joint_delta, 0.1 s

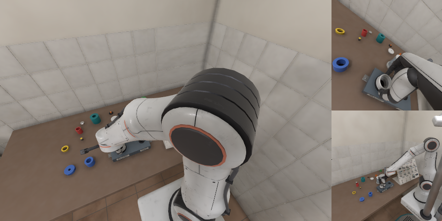R joints -35 1 138 -72 29 88, 472 211 64, -1 -1 -100, 100 -6 -1, 32, tips 22 29 177, 21 104 178, 9 61 105, -14 57 94, -31 55 85. Torso joints 519. Base. Camera 15 125 737, 64 -28 -71, -40 -92 0

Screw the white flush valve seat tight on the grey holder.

R506493508486477503485t500502500i500496500m499500500r500500499l500500500 B500500500
